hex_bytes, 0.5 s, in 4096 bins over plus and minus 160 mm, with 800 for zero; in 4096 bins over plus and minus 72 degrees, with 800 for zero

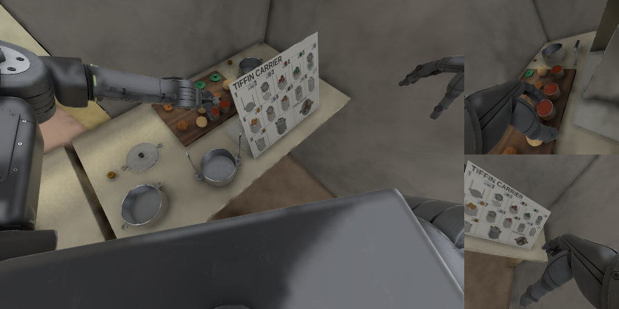R 411 276 282, 0 100 0, -17 0 98, 81, tips 13 -11 103, 18 89 104, 3 90 105, -11 90 102, -24 88 86. L -74 503 445, 25 97 -1, -1 -1 -100, 56, tips 13 -5 105, 20 -74 106, 5 -73 105, -8 -34 55, -18 -33 50. Base. Camera 612, 0 89 46, 100 0 0

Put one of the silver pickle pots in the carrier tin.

80080080080080080000080080080080080080080080080080080080080080080078A6CD8F57F982B8054EB800800800800800800800800800800800800800800800800800800
